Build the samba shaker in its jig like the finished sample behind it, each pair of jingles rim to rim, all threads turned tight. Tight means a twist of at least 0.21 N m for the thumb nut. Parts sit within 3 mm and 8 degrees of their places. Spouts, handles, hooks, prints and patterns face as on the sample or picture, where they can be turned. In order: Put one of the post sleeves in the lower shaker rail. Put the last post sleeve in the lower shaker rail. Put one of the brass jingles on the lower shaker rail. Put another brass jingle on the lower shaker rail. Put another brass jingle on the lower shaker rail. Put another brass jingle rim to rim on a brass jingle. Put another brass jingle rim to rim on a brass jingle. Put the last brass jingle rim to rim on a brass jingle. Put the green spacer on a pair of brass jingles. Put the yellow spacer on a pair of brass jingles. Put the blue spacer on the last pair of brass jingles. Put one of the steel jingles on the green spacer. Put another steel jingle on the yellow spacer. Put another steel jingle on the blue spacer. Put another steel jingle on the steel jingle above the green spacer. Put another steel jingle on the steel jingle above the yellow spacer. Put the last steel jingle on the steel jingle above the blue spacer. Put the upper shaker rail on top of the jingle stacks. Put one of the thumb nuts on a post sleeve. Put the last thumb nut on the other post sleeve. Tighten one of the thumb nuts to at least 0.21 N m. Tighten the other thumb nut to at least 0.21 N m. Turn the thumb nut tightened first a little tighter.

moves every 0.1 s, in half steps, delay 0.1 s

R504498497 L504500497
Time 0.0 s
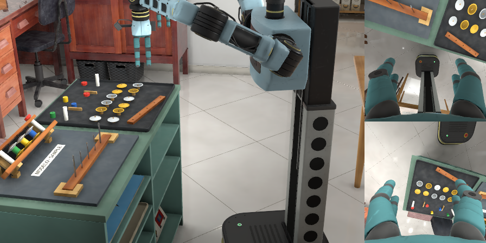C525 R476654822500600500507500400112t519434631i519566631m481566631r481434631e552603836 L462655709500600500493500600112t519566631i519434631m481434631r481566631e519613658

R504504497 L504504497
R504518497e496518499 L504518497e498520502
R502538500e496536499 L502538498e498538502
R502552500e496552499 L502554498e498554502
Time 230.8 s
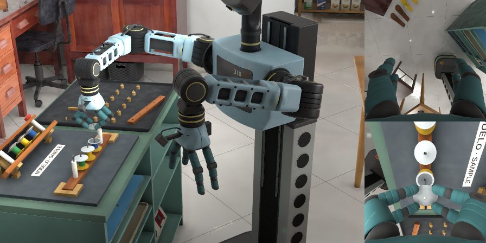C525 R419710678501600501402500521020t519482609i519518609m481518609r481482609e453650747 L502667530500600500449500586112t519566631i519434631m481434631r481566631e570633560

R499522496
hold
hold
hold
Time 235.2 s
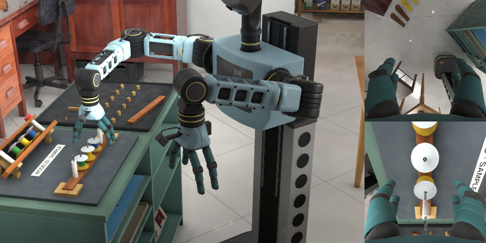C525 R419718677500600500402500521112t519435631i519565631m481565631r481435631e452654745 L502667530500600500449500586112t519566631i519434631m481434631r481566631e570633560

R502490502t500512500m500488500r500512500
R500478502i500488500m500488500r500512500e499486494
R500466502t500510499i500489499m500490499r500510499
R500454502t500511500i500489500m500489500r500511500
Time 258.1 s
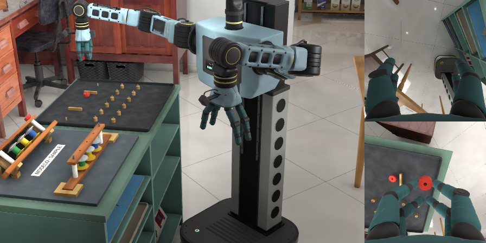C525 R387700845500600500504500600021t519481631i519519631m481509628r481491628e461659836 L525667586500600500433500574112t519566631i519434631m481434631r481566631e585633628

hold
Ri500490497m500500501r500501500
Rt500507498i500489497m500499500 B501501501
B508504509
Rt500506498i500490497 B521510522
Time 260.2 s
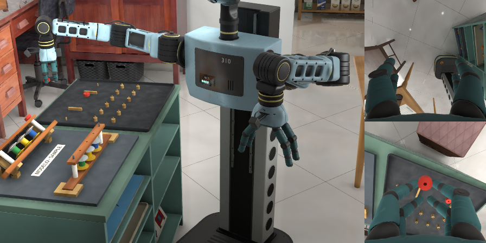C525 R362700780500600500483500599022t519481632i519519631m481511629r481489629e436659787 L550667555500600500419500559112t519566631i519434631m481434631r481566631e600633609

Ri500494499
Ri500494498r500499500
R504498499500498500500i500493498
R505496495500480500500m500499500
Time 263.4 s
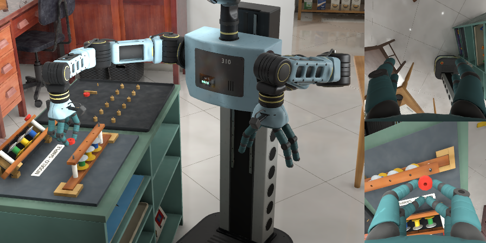C525 R404699638500600501459501409021t519482631i519519631m481508628r481492628e423653713 L550667555500600500419500559112t519566631i519434631m481434631r481566631e601634609

R506532478498464500500t500504499i500493498m500505502r500495502
R503522495498480502500m500505502r500495502
hold
hold
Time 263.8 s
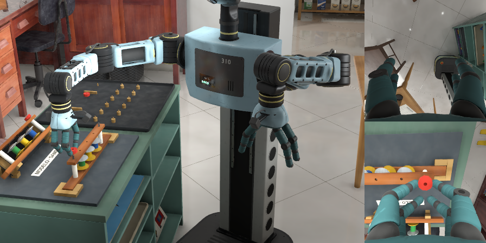C525 R405704634500600500478500402022t519481631i519519631m481512629r481488629e426655707 L550667555500600500419500559112t519566631i519434631m481434631r481566631e601634609

hold
Ri500492498m500499500r500501500
Rt500505499
R499498504t500505498i500491497
R497500505
Ri500493498m500501500r500499500
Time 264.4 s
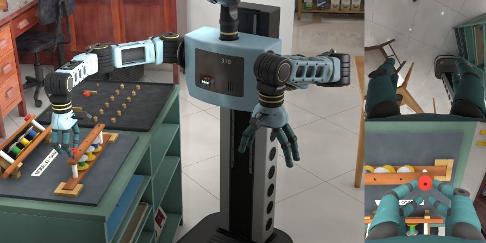C525 R405704634499600500479500402022t519481631i519519631m481512629r481488629e425655708 L550667555500600500419500559112t519566631i519434631m481434631r481566631e600634609

Rt500505499
Rt500506498i500490497m500498499r500502499
Rt500507498i500488496m500496498r500504498
hold
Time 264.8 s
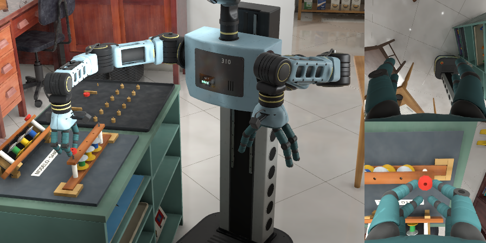C525 R404704634499600500479500402021t519481631i519519631m481512629r481488629e425656708 L550667555500600500419500559112t519566631i519434631m481434631r481566631e600634609

hold
R503500504m500499500r500501500
R503502504
R503504504
R503506504
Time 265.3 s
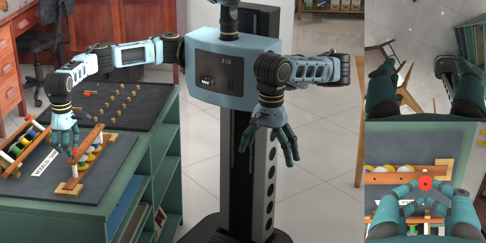C525 R405704634499600500479500402021t519482631i519519631m481509628r481491628e425656708 L550667555500600500419500559112t519566631i519434631m481434631r481566631e600634609

R503508504i500490497m500501501r500499501
R501510504t500506499r500498501
R501508504i500491497m500502501
Rt500505499
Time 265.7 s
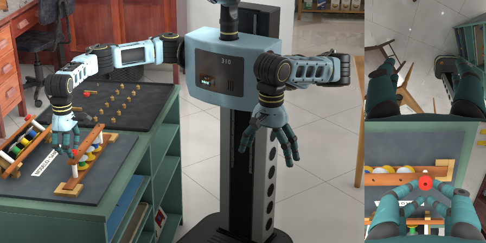C525 R405706634499600500479500402021t519482631i519519631m481510629r481491628e425656708 L550667555500600500419500559112t519566631i519434631m481434631r481566631e600634609

R500498502t500504499i500493498m500503501r500497501
R498498502
hold
hold
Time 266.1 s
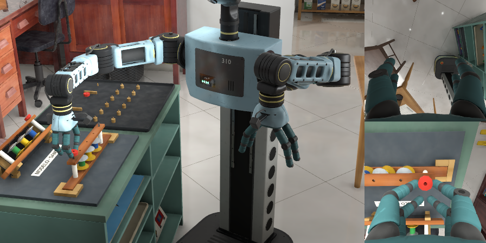C525 R405706634500600500479500402021t519482631i519519631m481512629r481488629e425656708 L550667555500600500419500559112t519566631i519434631m481434631r481566631e600634609

hold
hold
R500496502
R501492504
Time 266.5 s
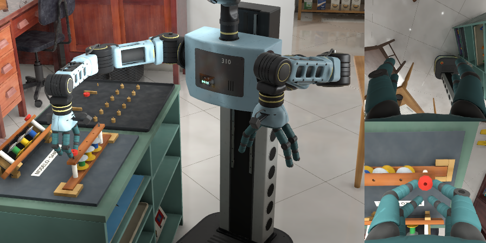C525 R405706634500600500479500402021t519482631i519519631m481512630r481487629e425656708 L550667555500600500419500559112t519566631i519434631m481434631r481566631e600634609

Rt500504499i500494498m500501500r500499500
R501494504
hold
Ri500493498
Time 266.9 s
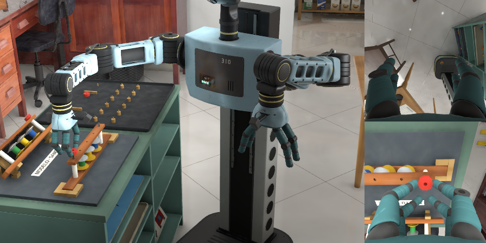C525 R405705634499600500479500402022t519481631i519520631m481513630r481487630e425656708 L550667555500600500419500559112t519566631i519434631m481434631r481566631e600634609

Ri500492498m500499500r500501500
Rt500505498i500491497m500498499r500502499
R500498502
hold
R500500502t500506498i500490497m500498499r500502499
R500502502t500508498i500487496m500495499r500505499
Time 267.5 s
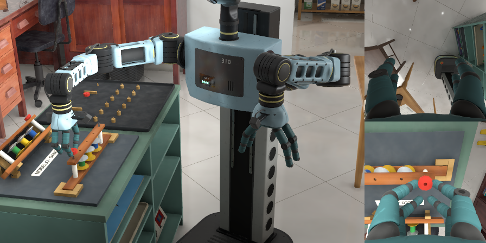C525 R405704634499600500479500402021t519481631i519519631m481512629r481488629e425656708 L550667555500600500419500558112t519566631i519434631m481434631r481566631e601634609

R500506502t500509497i500485495m500494498r500506498
R500510502
R502510502i500487495m500498499r500502499
Rt500507498i500489496m500502500r500498500
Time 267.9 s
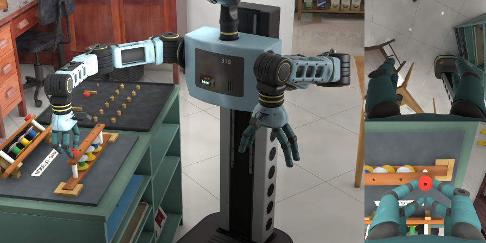C525 R405705634499600500479500402021t519482631i519519631m481507628r481493627e425656708 L550667555500600500419500559112t519566631i519434631m481434631r481566631e600634609

Rt500506498i500491497m500503501r500497501
Rt500505499i500491498m500504502r500496502
Ri500491497m500502501r500498501
Rt500507498i500489497m500499500r500501500
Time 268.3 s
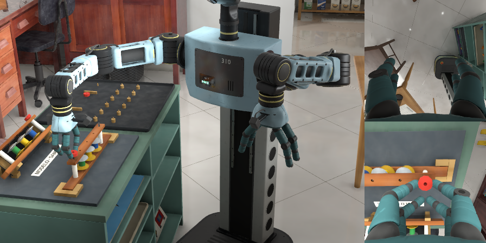C525 R405706634499600500479500402021t518482631i519519631m481509628r481491628e425657708 L550667555500600500419500559112t519566631i519434631m481434631r481566631e600634609

Rt500506498i500490497m500499500r500501500
Ri500491497m500501500r500499500
Rt500504499i500493498m500501500
Rt500501500i500498500r500499500
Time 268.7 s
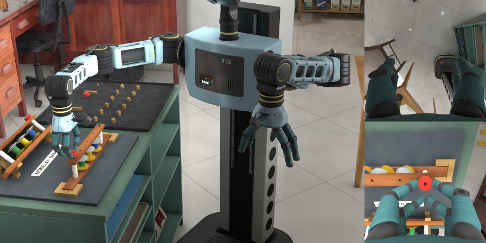C525 R405706634499600500479500402021t518481631i519519631m481510629r481490629e425657708 L550667555500600500419500559112t519566631i519434631m481434631r481566631e600634609

Rt500499500i500501500m500501500
Rt500497500i500503500m500503500r500497500
Rt500495499i500505499m500505500r500495500
Rt500491500i500509500m500512502r500488502
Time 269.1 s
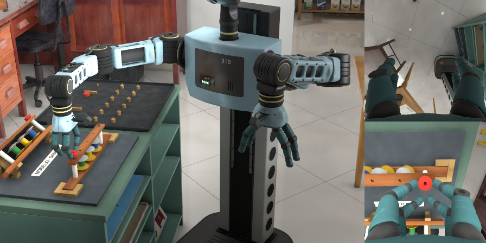C525 R405706634499600500479500402025t518480631i519521631m481511629r481489629e425657708 L550667555500600500419500559112t519566631i519434631m481434631r481566631e600634609

Rt500494500i500505500m500512502r500488502
Rt500497500m500511502r500489502
hold
Rt500501500
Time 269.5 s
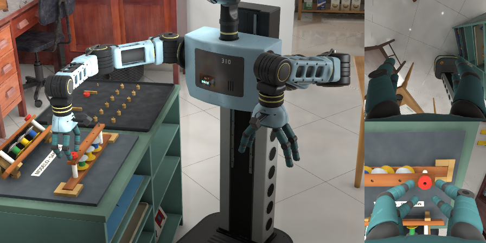C525 R405706634499600500479500402038t518473631i519527631m481522630r481478630e425657708 L550667555500600500419500558112t519566631i519434631m481434631r481566631e601634609

Rm500502500
hold
Rr500499500
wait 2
R501490504
R499480506500498500500
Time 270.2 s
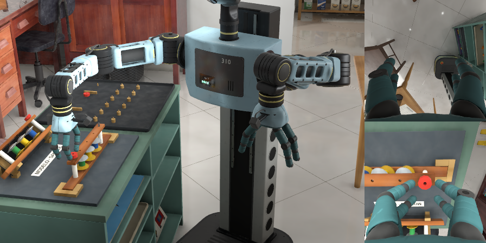C525 R405706634499600500479500402037t518474631i519527631m481526631r481474631e425657708 L550667555500600500419500559112t519566631i519434631m481434631r481566631e600634609

R499464513500494500500
R499456525500490500500
R495462554500484500500
R492478588500480500500
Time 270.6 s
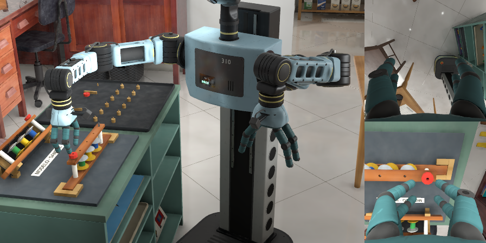C525 R405701636499600500483500402037t518474631i519527631m481526631r481474631e425655709 L550667555500600500419500559112t519566631i519434631m481434631r481566631e601634609

R488496619500478498500
R487510642500476498500
R485518656502476498500e480512649
R485522663502476500500e495506652
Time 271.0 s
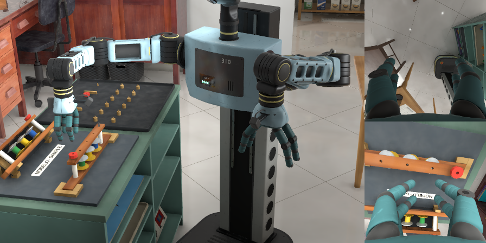C525 R403700655499600499495499400037t518474631i519527631m481526631r481474631e419656727 L550667555500600500419500559112t519566631i519434631m481434631r481566631e600634609

R485522664502476500500
R486522666502476498500
R486522666502476498500
R486522666502476498500
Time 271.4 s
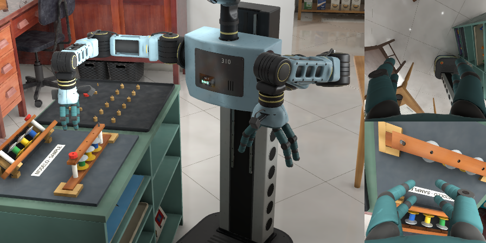C525 R400704682499600499510499400037t518474631i519527631m481526631r481474631e419657754 L550667555500600500419500558112t519566631i519434631m481434631r481566631e600634609

R485520664502476500500
R485520664502476500500
R485520664502476500500
R486522666502476500500
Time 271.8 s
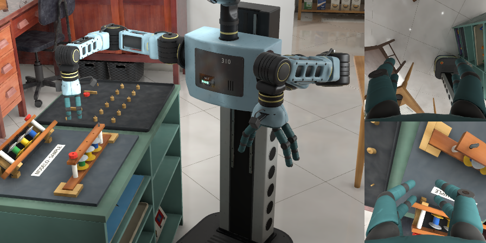C525 R397707710499600499524499403037t518474631i519527631m481526631r481474631e429658777 L550667555500600500419500558112t519566631i519434631m481434631r481566631e600634609

R486522666504476499500e586500588
R486520666502476500500e587504576
R485520664502476500500
R485522664502476500500
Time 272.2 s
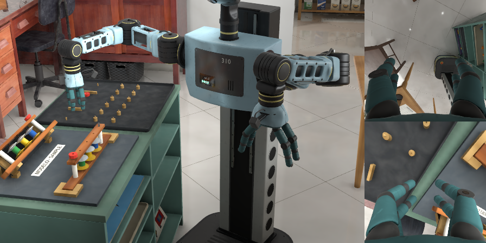C525 R394711737500600499537499407037t518474631i519527631m481526631r481474631e444657793 L550667555500600500419500558112t519566631i519434631m481434631r481566631e600634609

R485522664502476502500
R486522666502476502500
R486520666502476502500e554504525
R484520667502476500500
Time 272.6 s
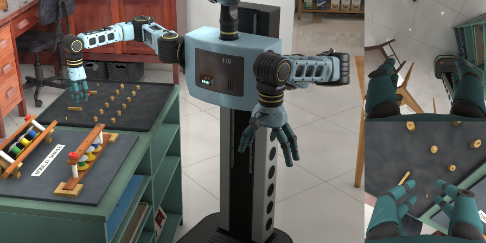C525 R391715765500600499550499413037t518474631i519527631m481526631r481474631e457657802 L550667555500600500419500558112t519566631i519434631m481434631r481566631e600634609

R485520663502476500500
R486520658502478502500
R487520644502476502500
R490522627502476502500
